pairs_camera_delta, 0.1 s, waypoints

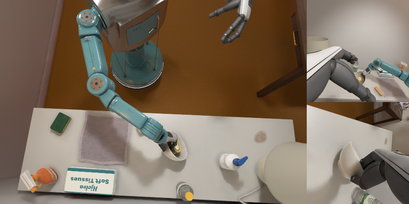R 58 218 959, -10 77 63, 87 -24 43, 0, tips 17 39 123, 22 52 124, 5 55 124. L 227 -263 722, -75 45 49, -26 -87 42, 96, tips 15 12 123, 21 -106 124, 4 -106 125. Camera 1893, 0 -25 -97

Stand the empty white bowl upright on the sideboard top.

R: position x=+4 y=-4 z=-2 rotation rx=-1.9 ry=-2.3 rz=+0.6 thumb thumb_x=+1 thumb_y=+24 thumb_z=-11 index index_x=-2 index_y=-18 index_z=-9 middle middle_x=+0 middle_y=-8 middle_z=-4 | L: position x=+0 y=+0 z=+0
